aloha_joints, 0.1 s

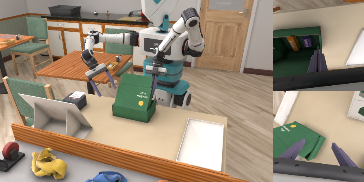R joints 99 52 -103 91 124 -63 1, 506 -160 163, 2 56 -83, 49 -73 -48, 102. L joints 140 6 -129 137 -98 53 140, 362 87 152, 46 8 -88, -25 97 -5, 2. Torso joints 338. Base. Camera 1542 728 845, -75 -48 -45, -54 84 -1
[2.448, 0.102, -2.252, 2.399, -1.709, 0.920, 2.440, 0.01, 1.721, 0.907, -1.800, 1.593, 2.158, -1.099, 0.016, 0.80, 0.338, 0.000, 0.000, 0.000]

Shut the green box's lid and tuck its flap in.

[2.442, 0.113, -2.257, 2.394, -1.697, 0.910, 2.421, 0.00, 1.570, 0.766, -1.699, 1.364, 2.315, -1.150, -0.230, 0.92, 0.338, 0.000, 0.000, 0.000]
